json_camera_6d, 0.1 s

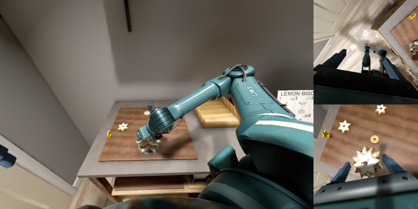R -40 140 496, -27 45 85, 85 -31 43, 94. L -358 134 189, 0 80 59, 84 -32 43, 110. Base. Head -32 36. Camera 511, 0 -81 -59
{"right": {"position": [-0.040, 0.140, 0.496], "rotation": [-0.461, -0.836, 0.298, 0.847, -0.313, 0.430], "gripper": 0.094}, "left": {"position": [-0.358, 0.134, 0.189], "rotation": [-0.537, -0.501, 0.679, 0.844, -0.318, 0.432], "gripper": 0.110}, "base": [0.000, 0.000, 0.000], "head": [-0.566, 0.635]}

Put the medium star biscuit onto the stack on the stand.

{"right": {"position": [-0.040, 0.139, 0.496], "rotation": [-0.461, -0.836, 0.299, 0.846, -0.313, 0.431], "gripper": 0.094}, "left": {"position": [-0.358, 0.134, 0.189], "rotation": [-0.537, -0.501, 0.679, 0.844, -0.318, 0.432], "gripper": 0.110}, "base": [0.000, 0.000, 0.000], "head": [-0.564, 0.635]}
